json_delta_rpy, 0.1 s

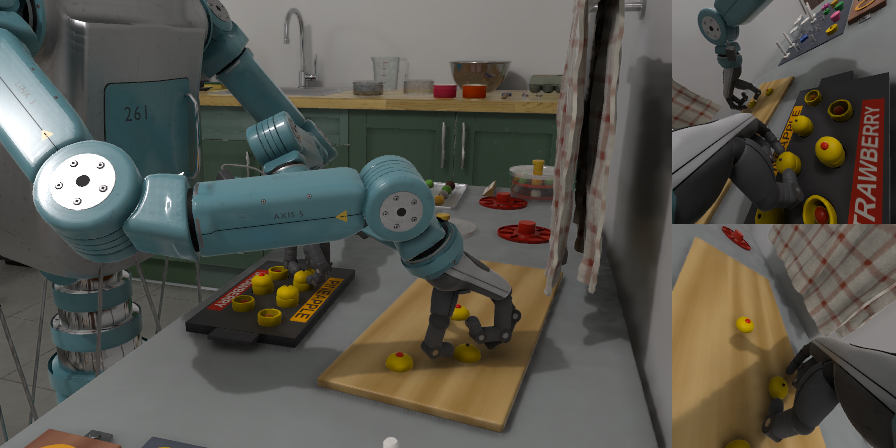R 647 -132 15, 0 0 -100, 76 64 0, 26, tips 16 18 107, 16 75 108, 7 43 74. L 392 -3 22, 0 0 -100, -82 57 0, 14, tips 17 -25 106, 17 -65 108, 7 -43 71. Base. Camera 724 -769 346, -33 90 -27, 94 35 -1

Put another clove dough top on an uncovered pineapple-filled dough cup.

{"right": {"position": {"x": 0.1, "y": 0.1, "z": -2.5}, "rotation": {"roll": 0.0, "pitch": 0.1, "yaw": 0.0}, "grip": 0.21, "thumb": {"thumb_x": 0.1, "thumb_y": 1.0, "thumb_z": -0.2}, "index": {"index_x": 0.6, "index_y": -1.3, "index_z": -0.2}}, "left": {"position": {"x": 0.0, "y": 0.0, "z": 0.5}, "grip": 0.19, "thumb": {"thumb_x": 0.0, "thumb_y": 1.5, "thumb_z": 0.0}, "index": {"index_x": 0.0, "index_y": -1.0, "index_z": 0.0}}}
